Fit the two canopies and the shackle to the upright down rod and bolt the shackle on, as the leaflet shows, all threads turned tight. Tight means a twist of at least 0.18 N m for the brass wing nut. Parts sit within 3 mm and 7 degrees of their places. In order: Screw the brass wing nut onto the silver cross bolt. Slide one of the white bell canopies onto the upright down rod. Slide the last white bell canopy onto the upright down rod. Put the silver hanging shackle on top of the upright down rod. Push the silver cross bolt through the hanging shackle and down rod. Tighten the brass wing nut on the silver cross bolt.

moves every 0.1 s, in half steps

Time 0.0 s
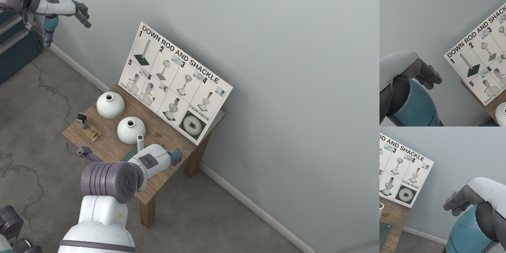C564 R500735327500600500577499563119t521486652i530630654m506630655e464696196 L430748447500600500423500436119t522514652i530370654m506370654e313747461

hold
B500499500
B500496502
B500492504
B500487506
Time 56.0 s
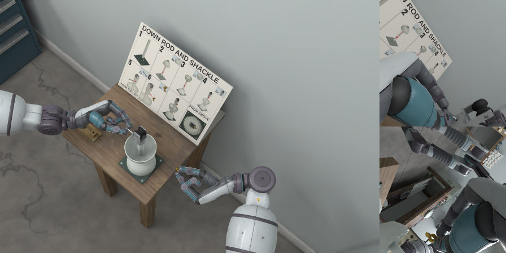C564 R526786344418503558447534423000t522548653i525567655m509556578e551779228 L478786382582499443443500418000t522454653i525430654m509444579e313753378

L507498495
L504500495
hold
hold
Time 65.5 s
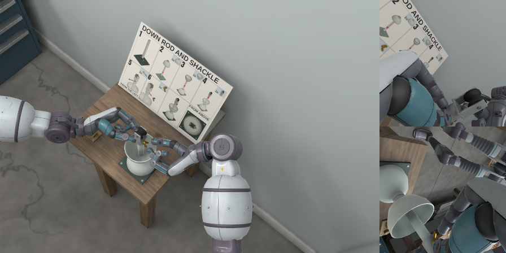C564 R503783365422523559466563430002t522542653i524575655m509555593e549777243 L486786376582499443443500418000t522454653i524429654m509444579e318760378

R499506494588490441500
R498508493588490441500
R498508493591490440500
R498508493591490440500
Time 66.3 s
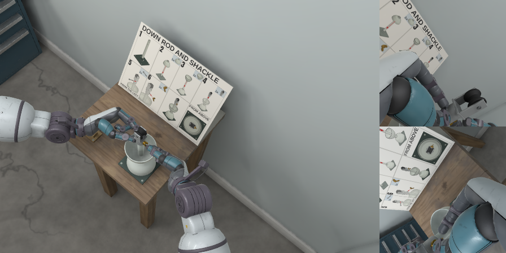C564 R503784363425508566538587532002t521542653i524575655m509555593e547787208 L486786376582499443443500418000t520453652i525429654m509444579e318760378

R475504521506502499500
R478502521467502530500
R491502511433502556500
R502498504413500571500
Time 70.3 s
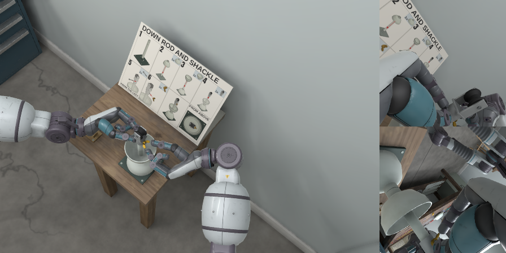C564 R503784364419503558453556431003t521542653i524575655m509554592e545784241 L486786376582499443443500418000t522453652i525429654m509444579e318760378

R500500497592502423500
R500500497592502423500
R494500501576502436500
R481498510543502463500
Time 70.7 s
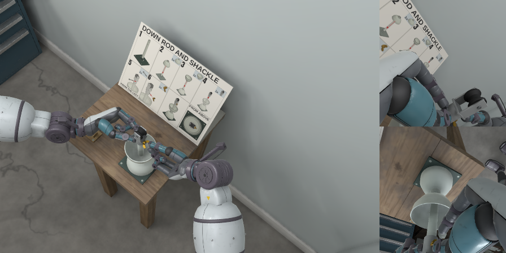C564 R503784364421508561495598482003t521542653i524575655m509554592e548785226 L486786376582499443443500418000t522453652i525429654m509444579e318760378

R476500516497502503500
R484502516450502542500
R498502509417502566500 Lt504485495i501516494
R502500504405500577500
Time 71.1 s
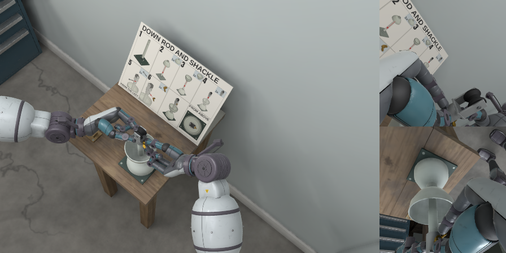C564 R499784366421507561483593467003t521542653i524575655m509554592e547784234 L485786376582499443443500418000t522453652i525429654m509444579e318760378

R500500503404498579500
R500502503404498579500t501500500i500499500
R500500503404498579500
R500502503405498580500t502501500
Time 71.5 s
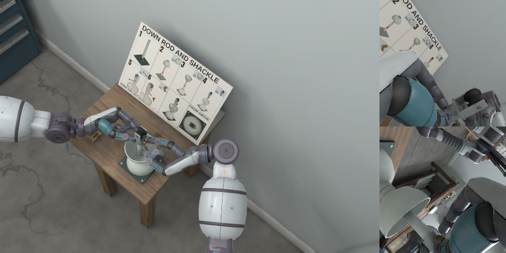C564 R500784366419503558446534423003t520541653i524575655m509554592e541786248 L486786376582499443443500418000t524454653i524429654m509444579e318760378

R499504502405498580500i500499500
R499504502405500580500
R499504502405500580500
R500504500405500580500i500499500
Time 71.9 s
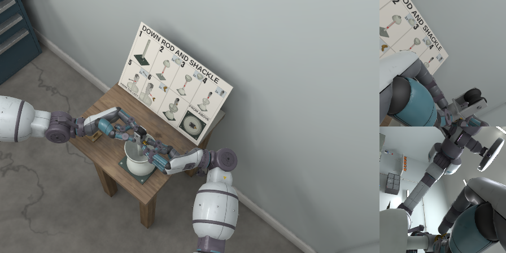C564 R499785367419497558453444432003t521542653i524575655m509554592e534795249 L485786376582499443443500418000t524454653i524429654m509444579e318760378

R500504500407500581500i500498500
R501504498405502583500 Lt501484495i503516494
R500504497404502581500i500499499
R500504497404502581500
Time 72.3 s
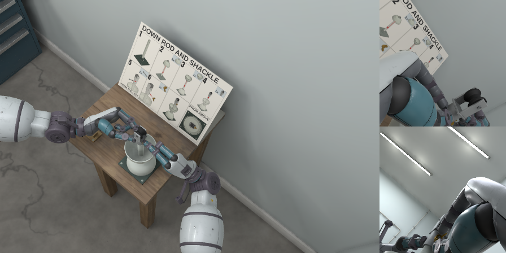C564 R499785367422494562497401486002t522542653i524574655m509554592e530805232 L485786376582499443443500418000t524454653i525429654m509444579e318760378

R500504497421502567500
R500506497456502541500
hold
R502504501
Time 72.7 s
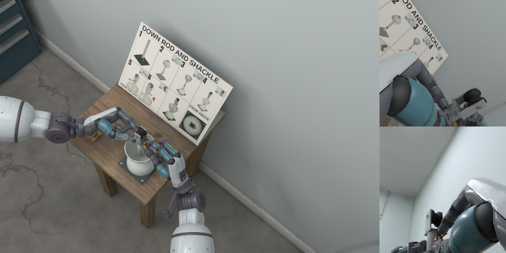C564 R499785367424493564527406522003t521541653i524574655m509554592e530807219 L486786376582499443443500418000t523454653i525429654m509444579e318760378

Rt501501499
R501500498504502498500 Lt500484494
R507498498532502474500
R511498496566502446500
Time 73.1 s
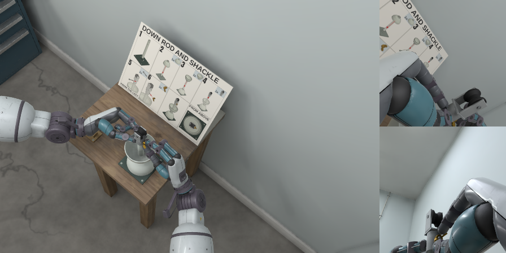C564 R499786366424492565522403514002t522542653i524574655m509554592e529808220 L486786376582499443443500418000t523454653i525429654m509444579e318760378

R514496496588500428500
R512498495592498423500e519456609
R512498495594496422500t500500501i500501501e528442601
R512496492594496422500t499500501
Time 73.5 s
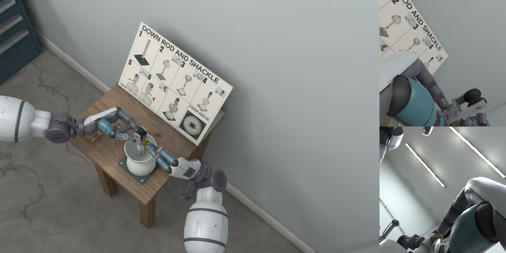C564 R502785365421493561472415454002t522542653i524574655m509554592e532801240 L486786376582499443443500418000t521454653i525429654m509444579e318760378

R508496494594498422500
R504494498592498420500
R503494500592498420500
R503494500568498440500
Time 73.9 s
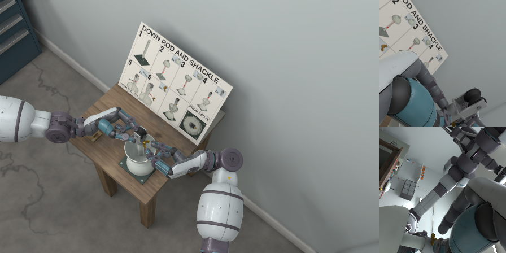C564 R502785364418497558443483419002t521542653i524575655m509554592e538791249 L486786376582499443443500418000t521454653i525429654m509444579e318760378

R501498498531498469500
hold
hold
R490500509537500471500 Lt503485495
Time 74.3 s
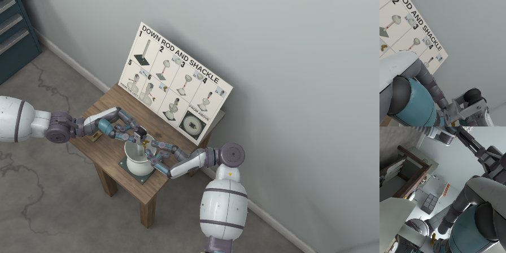C564 R502785364418500557443503418002t521542653i524575655m509554592e540788248 L486786376582499443443500418000t521454652i525429654m509444579e318760378

R480498515573500441500
R484494510594500425500
R493496502594502422500
R496500499594502422500i500498499
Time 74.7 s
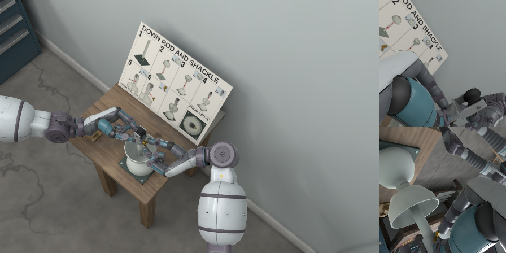C564 R500785366419505558460568439003t522542654i524576656m509554592e544786241 L485786376582499443443500418000t521454652i525429654m509444579e318760378

R497500500595502423500
R496502499595502423500
R497500497588502428500i500498499
R496498499560502453500 Lt505484495
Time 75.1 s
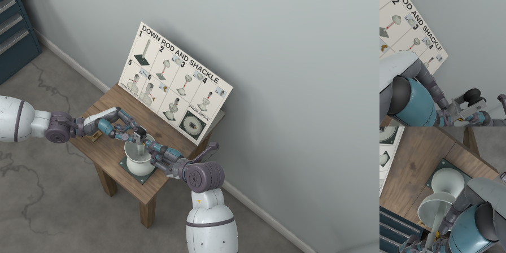C564 R500785366422508562508600497003t522541654i524575655m509554592e546787224 L485786376582499443443500418000t520454653i525430654m509444579e318760378

R496500502520502485500t499500499
R496502505471504525500
R499502504431502555500
R499500504413500571500i500499500
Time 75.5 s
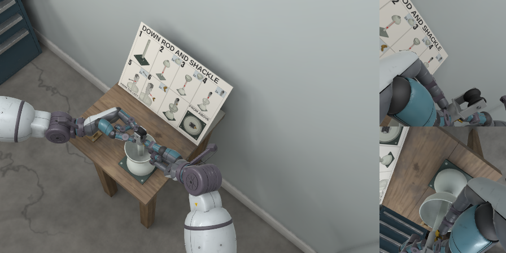C564 R499785366423508563498599486002t521541653i524574654m509554592e546787227 L486786376582499443443500418000t521454653i525429654m509444579e318760378

R502498504407498574500i500500501
R500502503407498574500i500501501
R502500501407498574500t501500500
R502502501409498575500
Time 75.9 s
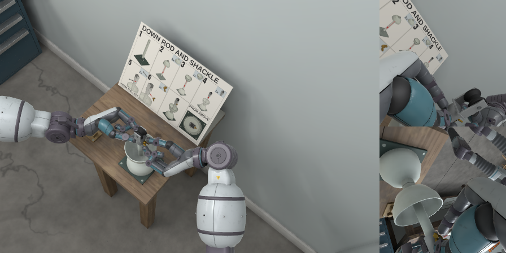C564 R499784366420505559455559433003t521542653i524574655m509554592e544785243 L486786376582499443443500418000t522454653i525430654m509444579e318760378

R500502503409498575500
R500504503409498575500
R499504502409498575500
R500504500411498576500
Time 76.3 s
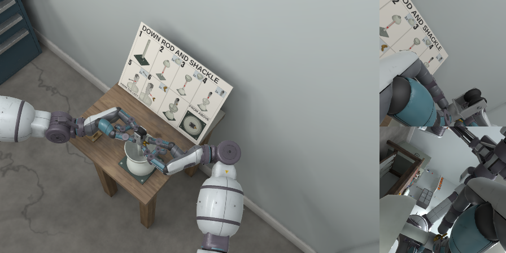C564 R499784367418500558443483419003t522542653i524575655m509554592e537790251 L486786376582499443443500418000t522454653i525430654m509444579e318760378

R500504500411500577500
R500504500411500577500t500500501
R498504499411500577500
R498504499409502578500t500501500
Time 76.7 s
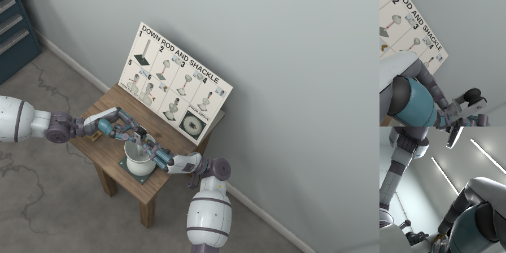C564 R499785367420495559470417453004t521541654i524575655m509554592e531801243 L486786376582499443443500418000t523454653i525430654m509444579e318760378

R500504497409502578500i499500499
R501504498409502578500
R501504498416502573500
R500506497444502549500
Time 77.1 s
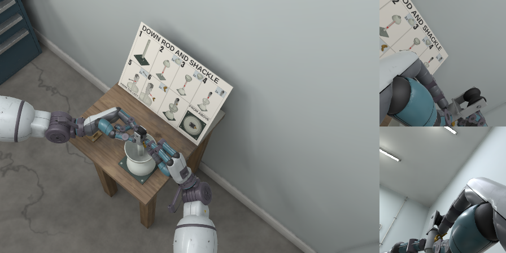C564 R499785367422493563513401505003t521541653i524574654m509554592e529808223 L485786376582499443443500418000t523454653i525430654m509444579e318760378

hold
Rt501501500
hold
Rt502501500
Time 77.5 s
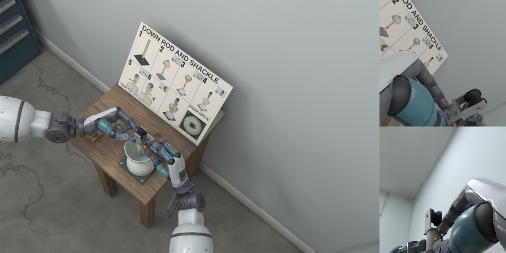C564 R499786367424493565527406521003t521542653i524575654m509554592e528809219 L486786376582499443443500418000t523454653i525430654m509444579e318760378

R504500498517502486500i500499501
R509498495549502460500
R512498495577500439500
R512498495587498429500
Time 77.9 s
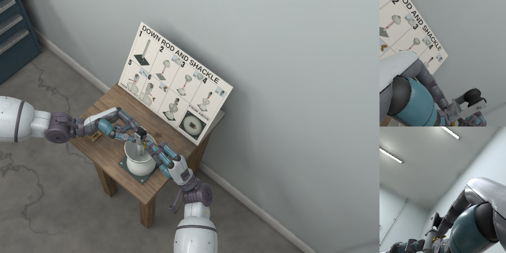C564 R501785366423492564505400493002t522542653i524574655m509554592e528808227 L486786376582499443443500418000t523454653i525430654m509444579e318760378

R512498495587498427500t499500500
R514496493587498427500
R509496495587498427500
R505498497587498427500
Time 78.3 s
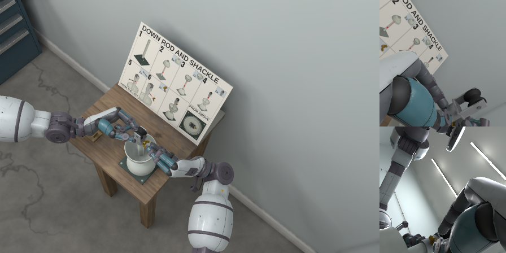C564 R503785364420493560460431439002t521542653i524574655m509554592e532799244 L486786376582499443443500418000t523454653i525429654m509444579e318760378

R501498498587498424500
R501496498587498424500
R501494498585498425500
R501496498584498427500 Lt501484494
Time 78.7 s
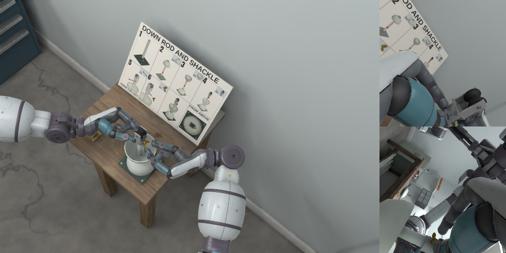C564 R503785364418499558442504418002t521542653i524574655m509554592e538790248 L486786376582499443443500418000t523454653i525429654m509444579e318760378

R500496497584500427500e539468459
R500498497587500427500
R498498496587502427500
R498498496586502428500
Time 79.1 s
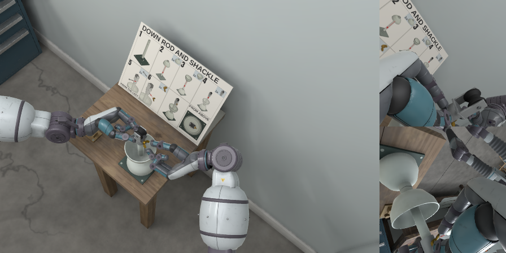C564 R503785364419505559463574443002t521542653i524574655m509554592e544786238 L486786376582499443443500418000t522454653i525429654m509444579e318760378

R498500496586502428500
R500500497587502429500
R492500504569502445500
R480498512537502471500
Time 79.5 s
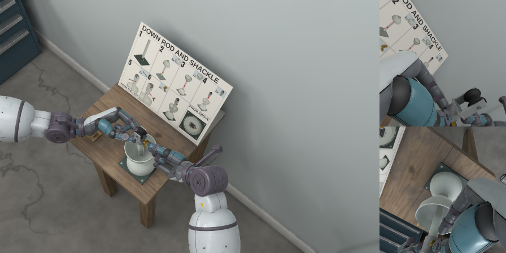C564 R503785364422508562503599490002t521542653i524574655m509554592e546788223 L486786376582499443443500418000t522454653i525429654m509444579e318760378

R478498518492504506500
R486502514450504542500
R498502509421502564500
R502502504412500572500
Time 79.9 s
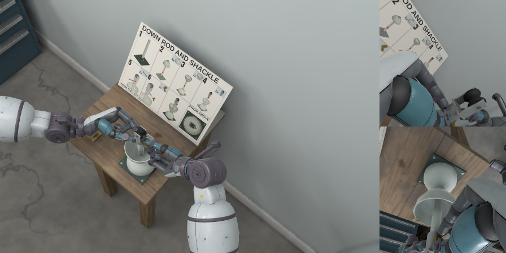C564 R499785366422508562486595471003t520542653i524574655m509554592e545787231 L485786376582499443443500418000t522454653i525429654m509444579e318760378

R502500501410498574500t501500500i500500499
R500500503410498574500
R502500504410498574500
R502502504412498572500t502501500
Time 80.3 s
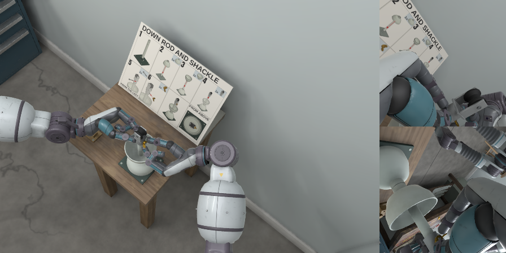C564 R499784366419504559449545426003t520541653i524574655m509554592e541787246 L486786376582499443443500418000t522454653i525429654m509444579e318760378

R502502501413498573500
R499504502412498575500
R499504502412498575500t502501500
R499504502412498575500
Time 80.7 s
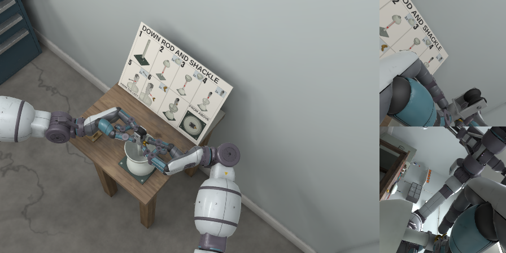C564 R499785367418499558446469422003t521542653i524575655m509554592e535793251 L486786376582499443443500418000t522454653i525429654m509444579e318760378

R500502500412500575500
R500504500412500575500
R501504498412502575500
R500504497412502575500
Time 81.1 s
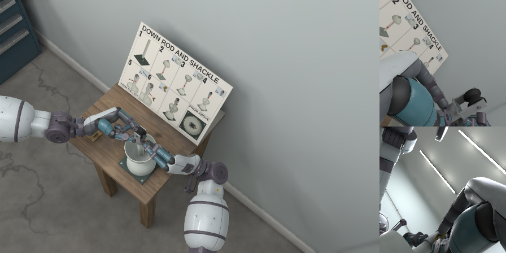C564 R499785367420495560476411461003t522542653i524575655m509554592e529803241 L485786376582499443443500418000t522454653i525429654m509444579e318760378

R500502497411502576500
R501502498412502578500
R501504498430502562500t501501499i500500501
R500504497463502535500
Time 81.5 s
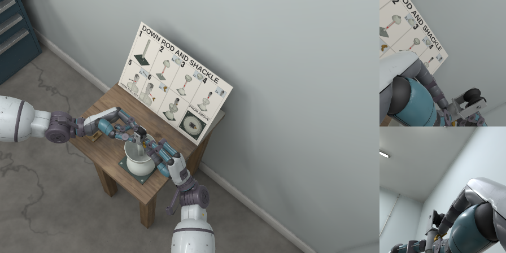C564 R499785367423493564522404517003t522542653i524575655m509554592e528809221 L485786376582499443443500418000t522454653i525429654m509444579e318760378

hold
hold
R502502501499502502500
Rt500501500
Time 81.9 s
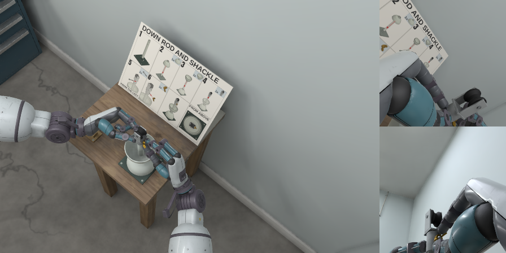C564 R499786367424492565527406521003t522542653i524575656m509554592e527810218 L486786376582499443443500418000t522454653i525429654m509444579e318760378

Ri500499499
R503502500500500500500
R504500498526500478500
R509498495563500449500
